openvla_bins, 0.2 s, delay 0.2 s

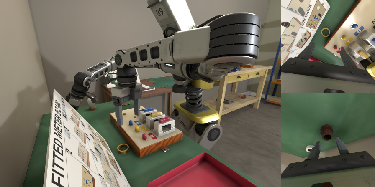R -355 123 690, -38 91 17, 25 28 -93, 50. L -43 86 511, 2 96 29, 61 -24 75, 84. Base. Camera 1183, -2 -96 -29

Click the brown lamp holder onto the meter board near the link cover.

129 137 131 128 128 128 115 128 128 128 128 128 128 194 128 128 128
